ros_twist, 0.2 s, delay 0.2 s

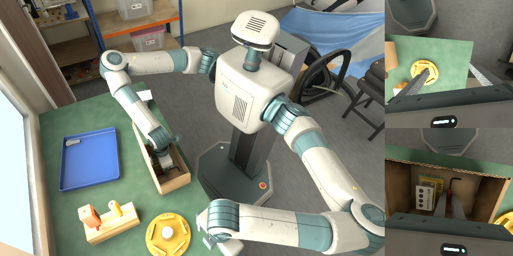R 493 -34 817, 0 0 -100, 22 98 0, 16. L 565 371 1000, 0 0 -100, 0 100 0, 128. Base. Camera 728 472 1815, -38 -49 -78, -78 63 -1

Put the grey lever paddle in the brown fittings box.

right_twist: {linear: {x: 0.000, y: 0.000, z: 0.186}, angular: {x: 0.00, y: 0.00, z: 0.00}}
right_gripper: {position: 0.016}
left_twist: {linear: {x: 0.000, y: 0.000, z: 0.000}, angular: {x: 0.00, y: 0.00, z: 0.00}}
left_gripper: {position: 0.128}
cmd_vel: {linear: {x: 0.000, y: 0.000}, angular: {z: 0.00}}
